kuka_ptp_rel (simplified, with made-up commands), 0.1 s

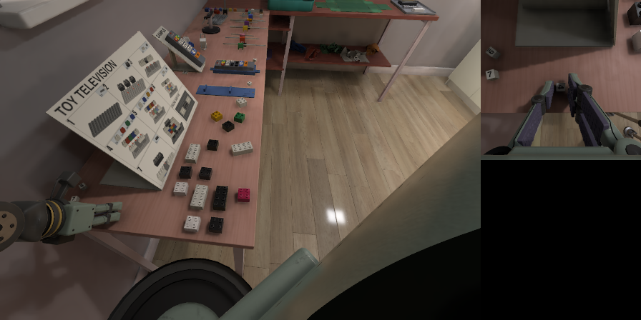R joints -100 82 77 137 83 75 6, 586 95 27, 37 -34 -87, -68 -74 0, 25. Torso joints 532. Base. Camera 218 -44 496, 51 -37 -78, -58 -81 0

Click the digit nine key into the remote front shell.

PTP_REL {A1 -0.56, A2 0.31, A3 -1.06, A4 0.11, A5 -1.20, A6 0.48, A7 0.32}
